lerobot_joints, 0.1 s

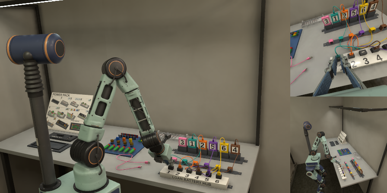R joints 1 23 -31 144 117 43 -151, 458 -99 927, 66 16 -73, 22 -97 -1, 14. Torso joints 361. Base. Camera -632 -895 1644, 73 63 -26, 64 -77 -6
{"j1.pos": 1.0, "j2.pos": 23.5, "j3.pos": -31.3, "j4.pos": 144.4, "j5.pos": 117.1, "j6.pos": 43.1, "j7.pos": -150.9, "grip.pos": 10, "t1.pos": 361.1, "forward.pos": 0.0, "left.pos": 0.0, "turn_left.pos": 0.0}

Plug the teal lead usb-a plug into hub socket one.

{"j1.pos": 0.6, "j2.pos": 23.6, "j3.pos": -31.1, "j4.pos": 143.8, "j5.pos": 116.3, "j6.pos": 41.4, "j7.pos": -149.6, "grip.pos": 0, "t1.pos": 360.9, "forward.pos": 0.0, "left.pos": 0.0, "turn_left.pos": 0.0}
